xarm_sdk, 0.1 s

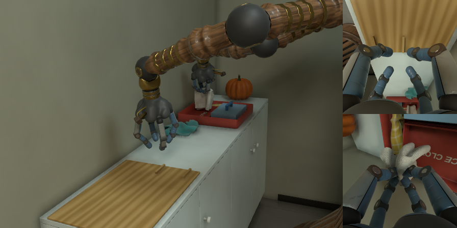R 801 -307 913, 21 -52 -83, 69 68 -25, 10, tips 0 -16 179, 16 4 177, 1 15 179, -15 -1 181. L 676 457 897, 0 -18 -98, 70 70 -13, 52, tips 0 36 179, 36 0 179, 0 -36 179, -35 0 179. Base. Camera 56 1579 1391, 43 -85 -29, -90 -44 -4
right.set_servo_cartesian([801.4, -306.8, 912.6, -163.3, 30.0, 143.4])
right.set_gripper_position(46)
right.move_thumb(0.0, -15.6, 178.7)
right.move_index(16.2, 3.8, 177.3)
right.move_middle(0.7, 14.5, 179.2)
right.move_ring(-14.8, -0.7, 180.6)
left.set_servo_cartesian([676.3, 457.2, 897.5, -172.7, 7.3, 136.0])
left.set_gripper_position(225)
left.move_thumb(0.0, 35.6, 178.6)
left.move_index(35.7, 0.3, 179.1)
left.move_middle(0.4, -35.7, 178.8)
left.move_ring(-35.2, 0.1, 178.6)
base.move(0.0, 0.0, 0.0)

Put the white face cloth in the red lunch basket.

right.set_servo_cartesian([801.4, -306.8, 912.7, -163.3, 30.0, 143.4])
right.set_gripper_position(1)
right.move_thumb(0.0, 0.1, 169.6)
right.move_index(-4.3, -0.1, 165.3)
right.move_middle(0.1, -9.0, 164.5)
right.move_ring(11.8, 0.0, 163.7)
left.set_servo_cartesian([676.4, 457.3, 897.3, -172.7, 7.3, 136.0])
left.set_gripper_position(224)
left.move_thumb(0.0, 35.7, 178.6)
left.move_index(35.6, 0.4, 179.1)
left.move_middle(0.3, -36.0, 178.9)
left.move_ring(-36.2, 0.1, 178.8)
base.move(0.0, -0.2, 0.0)
